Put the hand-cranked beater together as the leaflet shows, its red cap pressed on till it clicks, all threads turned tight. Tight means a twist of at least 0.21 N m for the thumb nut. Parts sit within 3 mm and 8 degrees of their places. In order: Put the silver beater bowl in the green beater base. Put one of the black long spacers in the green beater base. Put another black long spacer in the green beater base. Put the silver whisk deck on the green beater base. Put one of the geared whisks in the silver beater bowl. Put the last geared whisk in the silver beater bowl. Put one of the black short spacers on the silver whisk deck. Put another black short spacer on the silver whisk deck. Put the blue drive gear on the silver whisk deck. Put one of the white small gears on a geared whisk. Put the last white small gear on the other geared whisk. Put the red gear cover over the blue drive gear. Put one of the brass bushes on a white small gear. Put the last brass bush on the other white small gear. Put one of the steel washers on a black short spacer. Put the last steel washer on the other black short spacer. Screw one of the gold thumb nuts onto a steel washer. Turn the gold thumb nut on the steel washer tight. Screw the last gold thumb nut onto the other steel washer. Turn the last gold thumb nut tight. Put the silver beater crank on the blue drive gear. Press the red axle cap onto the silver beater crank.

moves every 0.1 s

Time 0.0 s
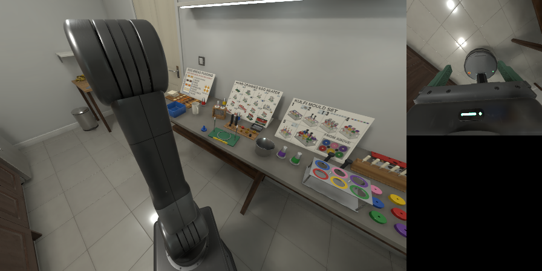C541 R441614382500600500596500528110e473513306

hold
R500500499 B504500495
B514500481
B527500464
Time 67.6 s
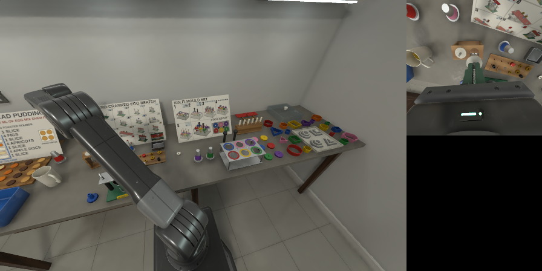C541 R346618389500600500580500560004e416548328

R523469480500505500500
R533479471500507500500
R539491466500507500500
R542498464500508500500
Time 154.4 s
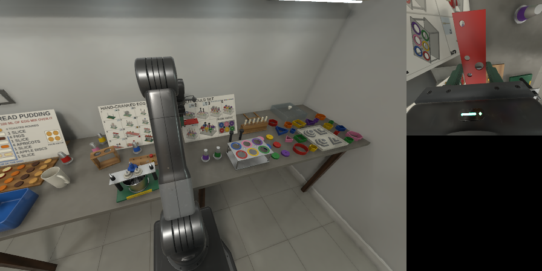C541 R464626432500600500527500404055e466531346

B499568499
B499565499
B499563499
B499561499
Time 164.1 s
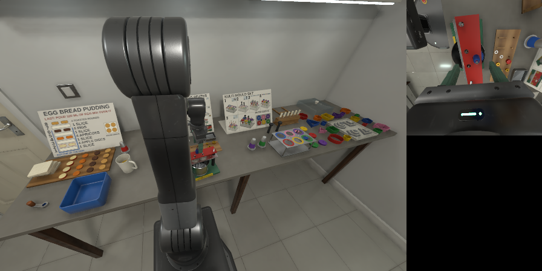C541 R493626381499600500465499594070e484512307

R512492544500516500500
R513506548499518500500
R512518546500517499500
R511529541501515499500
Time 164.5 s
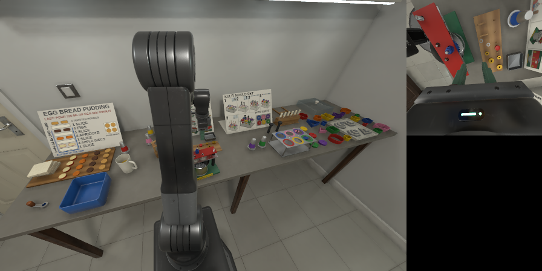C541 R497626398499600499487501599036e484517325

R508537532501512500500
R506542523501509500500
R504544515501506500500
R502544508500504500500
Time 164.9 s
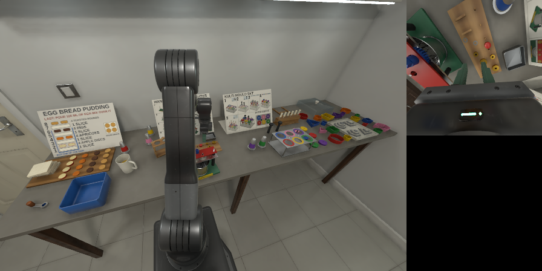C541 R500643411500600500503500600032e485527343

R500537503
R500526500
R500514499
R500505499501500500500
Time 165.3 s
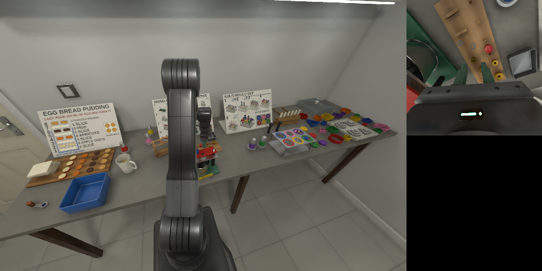C541 R501658413500600499506501600032e485532351

R499500499
hold
hold
R500507498
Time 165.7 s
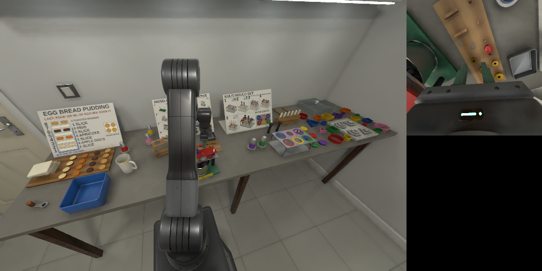C541 R501658413499600500506500600032e485532351

R500516498
R500521498
R500520498
R500514498
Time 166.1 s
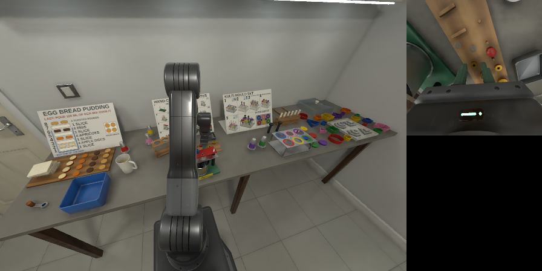C541 R501665412499600500506500600032e485536356

R500507499
R500502499
hold
R499500499500500500468
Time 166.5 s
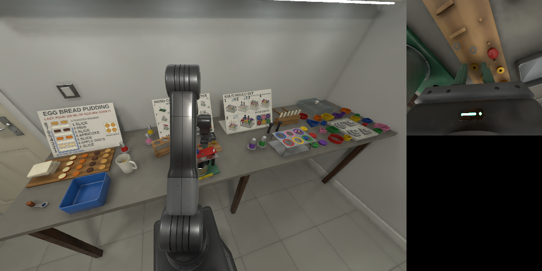C541 R501668412499600500506500600032e485537357

hold
hold
hold
hold
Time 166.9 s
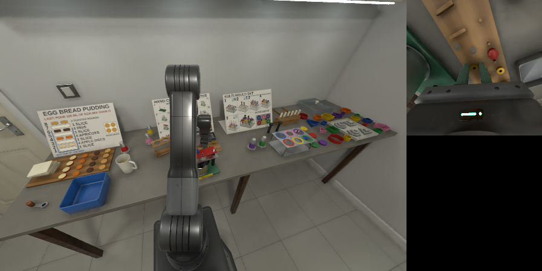C541 R501669412499600500506500600016e485537357

R500499499
hold
hold
R500492499
R500483499
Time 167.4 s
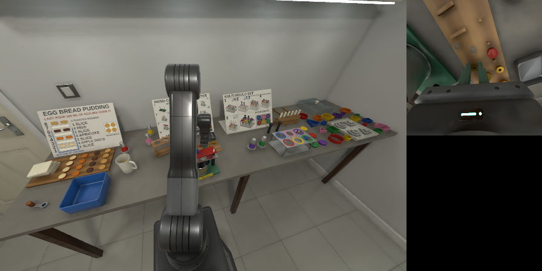C541 R501666412499600500506500600016e485536356

R499469498
R499458495
R499451490
R499450484
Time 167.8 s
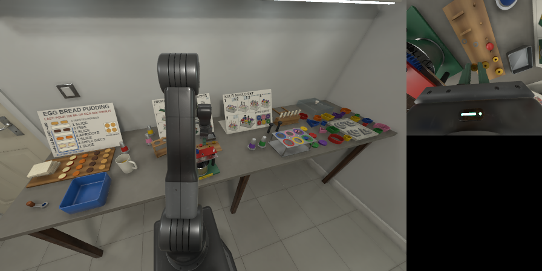C541 R501648410499600500506500600016e485528345

R498454476
R497460467
R496469458
R495478453
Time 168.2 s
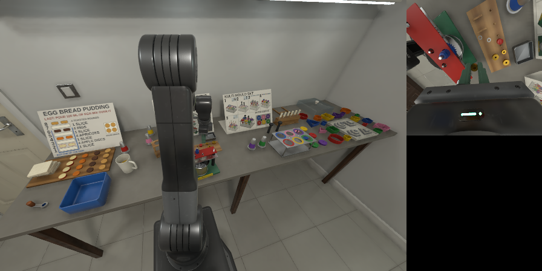C541 R500634397499600500506500600016e485518325

R495489451
R496496454
R497501466
R498503479
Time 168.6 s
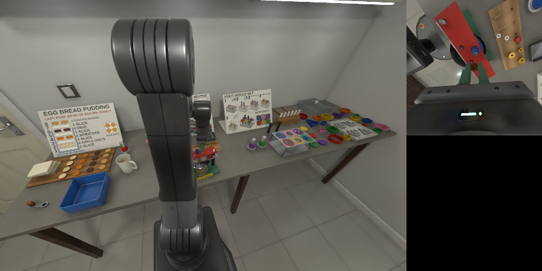C541 R498631378499600500506500600016e485513309

R499502491
R500500497
hold
hold
R500504500
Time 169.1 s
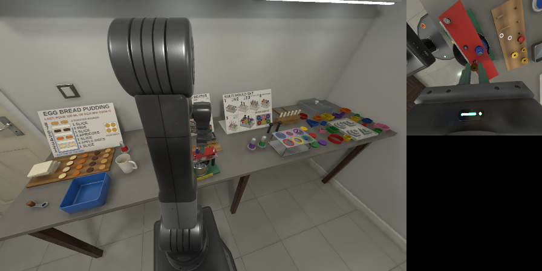C541 R498631376499600500506500600016e485512308

R499509500
R499511500
R499510500
R500506500
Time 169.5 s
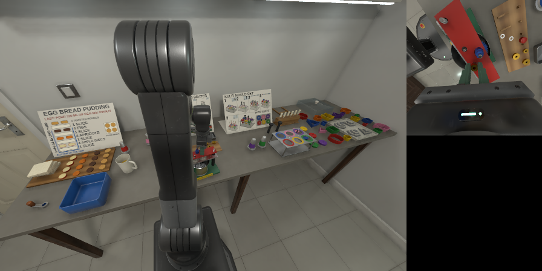C541 R498636377499600500506500600016e485513311

hold
hold
hold
R500502499
R500505500
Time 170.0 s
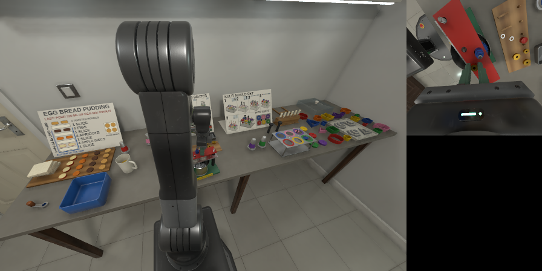C541 R498636377499600500506500600016e485513312

R500506500
R500506500
hold
hold
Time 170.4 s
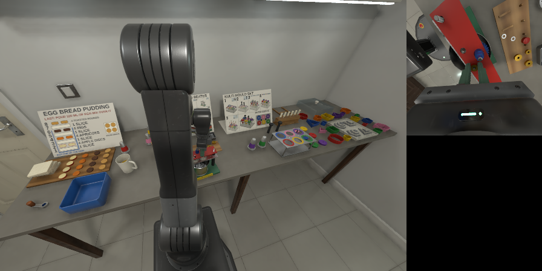C541 R498639377499600500506500600016e485514314

hold
R500500499500500500516
hold
hold
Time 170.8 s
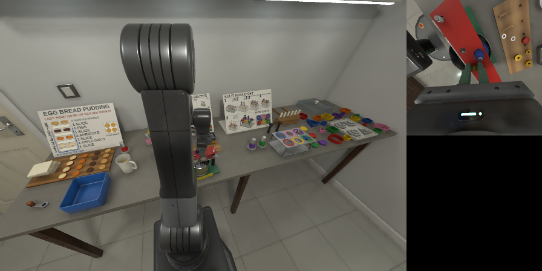C541 R498639377499600500506500600016e485514314

hold
hold
hold
hold
hold
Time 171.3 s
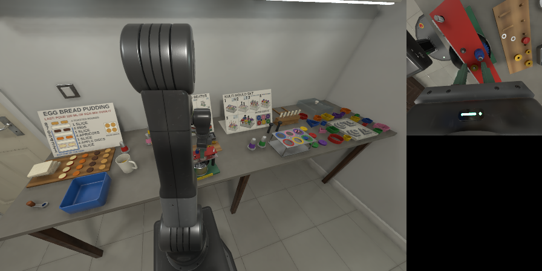C541 R498639377499600500506500600032e485514314

R499498500
R499492500
R500487501500502500500
R502486510500511500500
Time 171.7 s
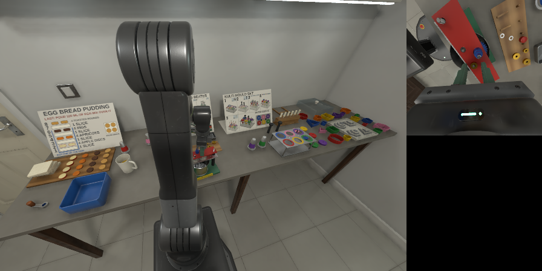C541 R498635378499600500509500600032e485513312

R503488522500522500500
R505492533500532500500
R506497538500537500500
R506500539500539500500
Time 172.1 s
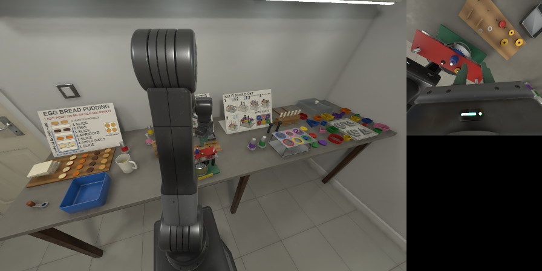C541 R500633390499600500549500587032e485516320

R506501539500539499500
R506502539500539499500
R505505539500539500500
R505510539501539500500
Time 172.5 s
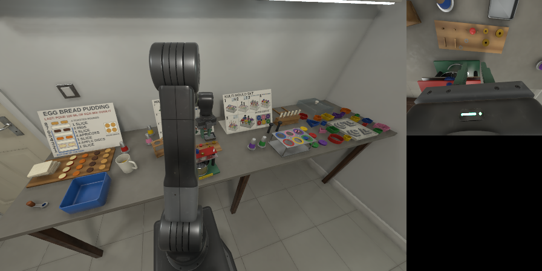C541 R503634410500600500592500538032e486521334

R505515538501539500500
R505523536500537500500
R505531532500533500500
R504537523501524500500
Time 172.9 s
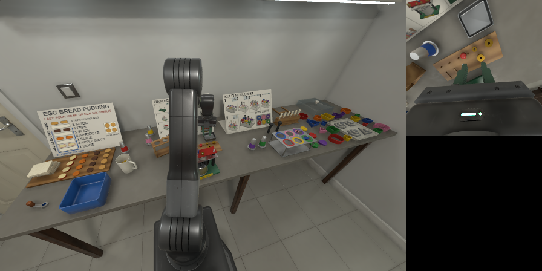C541 R505646425500600499599500487032e487532350

R502538513501515500500
R501530505501508500500
R500519502
R500508500
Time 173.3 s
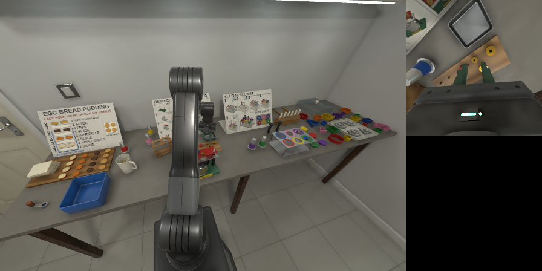C541 R505658428500600500597500477032e487539359

hold
hold
R499508498
R500516499
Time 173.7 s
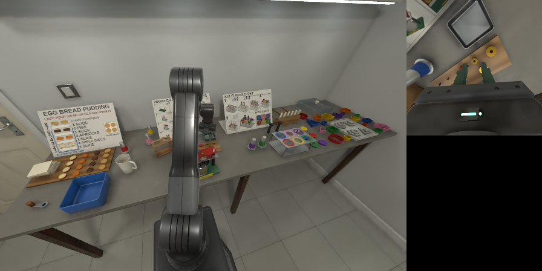C541 R505661428500600500597500477032e487540360

R500521499
R500520499
R500514499
R500507500
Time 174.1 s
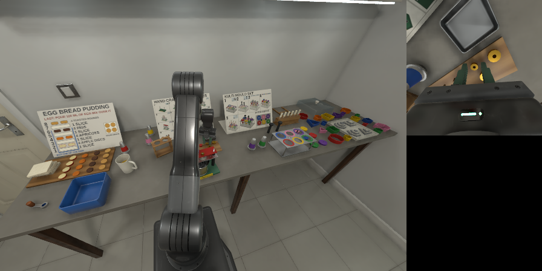C541 R505668428500600500597500477032e488544364

hold
hold
R499499498500500500468
hold
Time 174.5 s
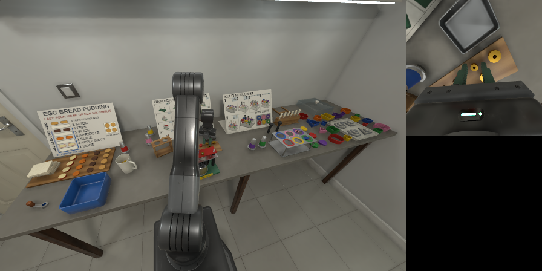C541 R505669428500600500597500477032e488544364

hold
hold
hold
hold
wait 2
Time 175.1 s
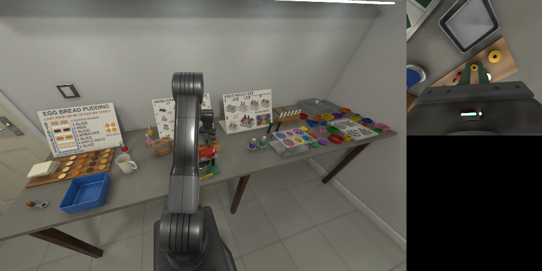C541 R505669428500600500597500477017e488544364

R500492499
R500482499
R499468497
R498456495
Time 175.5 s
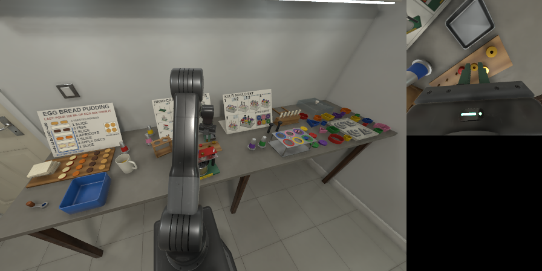C541 R505659427500600500597500477017e487540360

R496450489
R494449483
R491453474
R489458466
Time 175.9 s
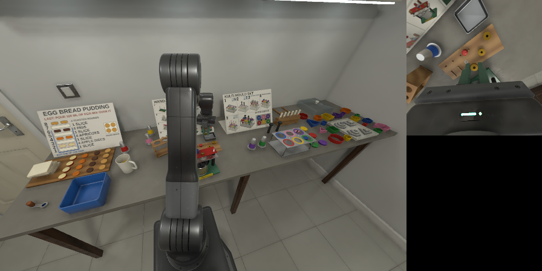C541 R502638418500600501597500477017e486528346

R487465460
R485473455
R484480452
R484486449
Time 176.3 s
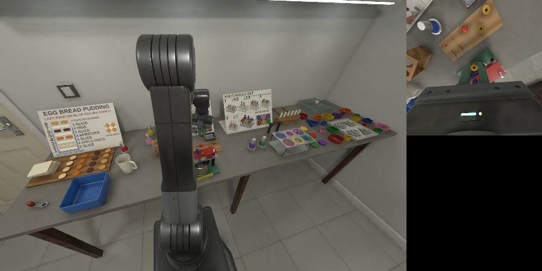C541 R497628402500600501597500477017e484518325

R483491448
R483496448
R484503451
R486509456
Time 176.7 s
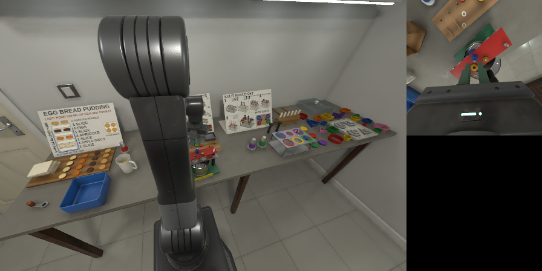C541 R491626380500600501597500477017e483512306

R491513472
R496514487
R498510496
hold
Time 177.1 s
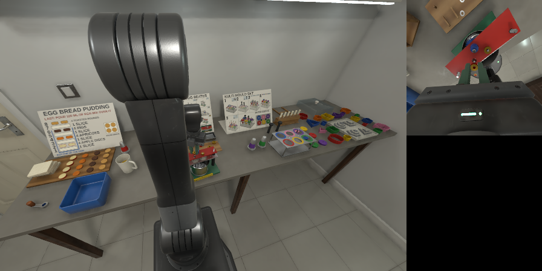C541 R488631372500600500597500477017e483511302

hold
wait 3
R501500501
hold
hold
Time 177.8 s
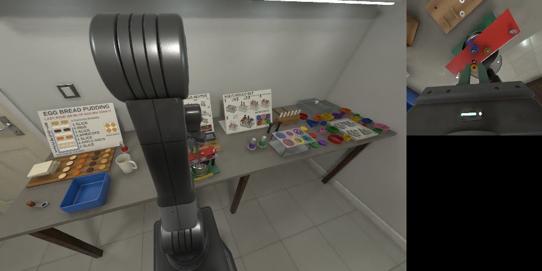C541 R488631372500600500597500477017e483512303

hold
R500504499
R500509500
R500511500
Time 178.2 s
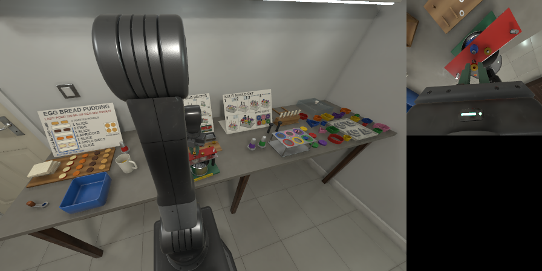C541 R488633372500600500597500477017e483512305

R500509500
R500505500
R500502500
hold
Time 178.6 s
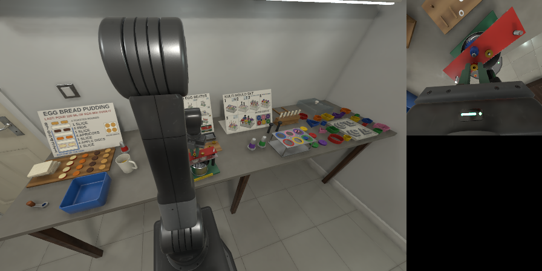C541 R488636372500600500597500477017e482512307

hold
R500502499
R500505499
R500506500
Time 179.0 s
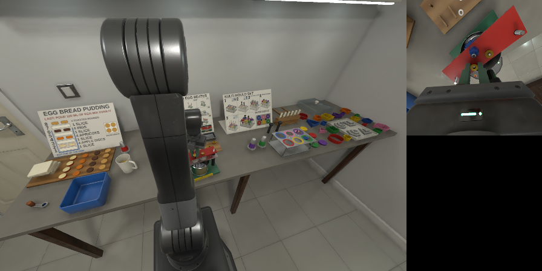C541 R488638372500600500597500477017e482512308

R499505500
R499503500
hold
hold
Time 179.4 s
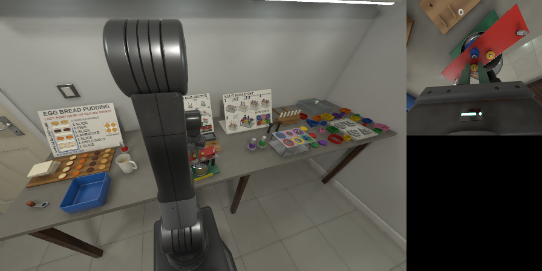C541 R488639372500600500597500477017e482513309

R500500500500500500515
hold
hold
hold
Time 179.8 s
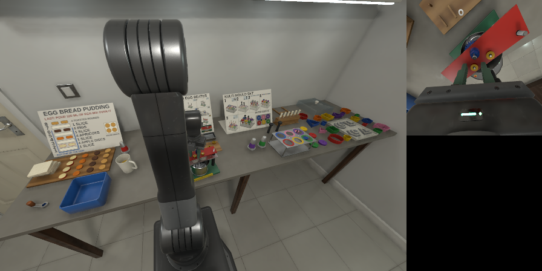C541 R488639372500600500597500477032e482513310

hold
R500499499
R500498499
R500493499
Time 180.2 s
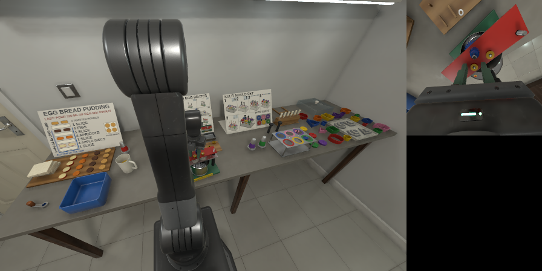C541 R488639372500600500597500477032e482513309

R500485501500501500496
R501473508
R502466518500502500500
R503476533500504500500
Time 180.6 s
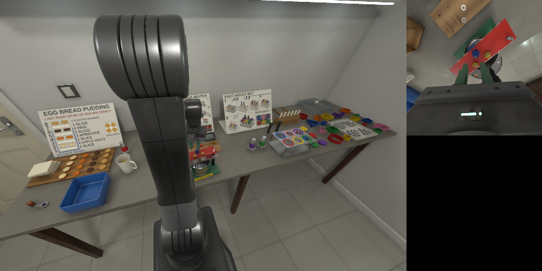C541 R489628376500600500597500475028e483512305

R504492546500506500500
R505506552500506500500
R505515551500506500500
R505525546500506500500
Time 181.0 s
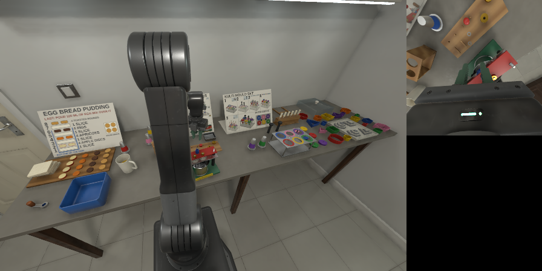C541 R490630400500600499594500466028e482517322

R504533539501505499500
R503540530501504499500
R502544521501503500500
R501545512
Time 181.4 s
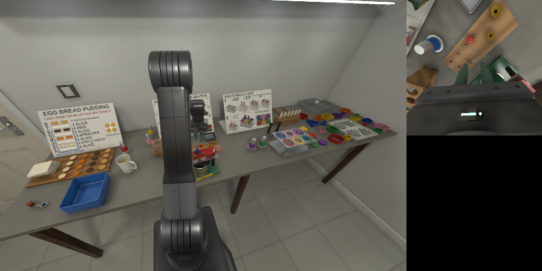C541 R491646411500600499592500461028e481526342

R501541506
R500531502
R500520500
R500509499
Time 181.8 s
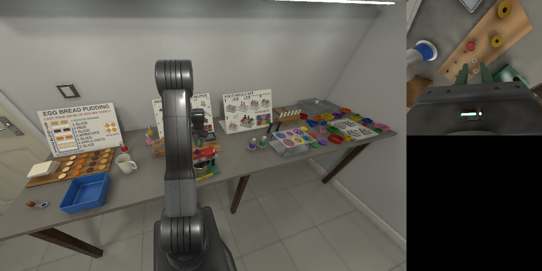C541 R492660413500600500592500461028e480533352

R500503499500501500500
hold
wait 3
R500499498
hold
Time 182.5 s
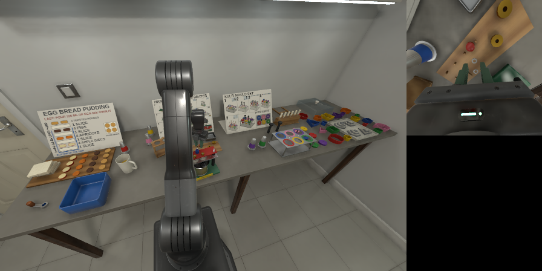C541 R492661413500600500592500460028e480533352

hold
R499499499
hold
hold
R500507499
